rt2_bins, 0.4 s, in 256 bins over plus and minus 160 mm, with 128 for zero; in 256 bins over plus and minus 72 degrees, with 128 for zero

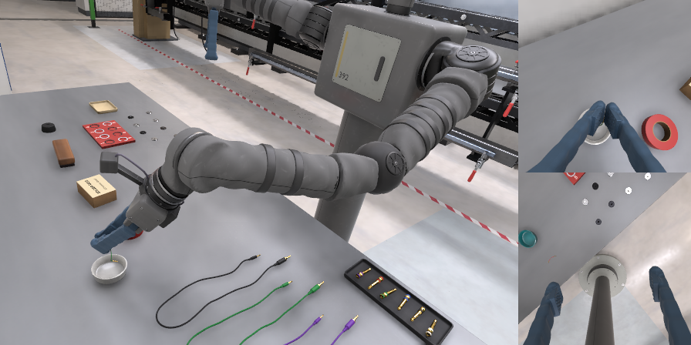R 386 -325 284, 0 0 -100, -47 -89 0, 124. L 819 90 69, 51 -39 -77, -61 -79 1, 0. Camera 916 579 524, -56 -64 -52, -80 59 14

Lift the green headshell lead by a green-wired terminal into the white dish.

0 128 128 128 128 128 128 0 129 129 126 128 128 128 255
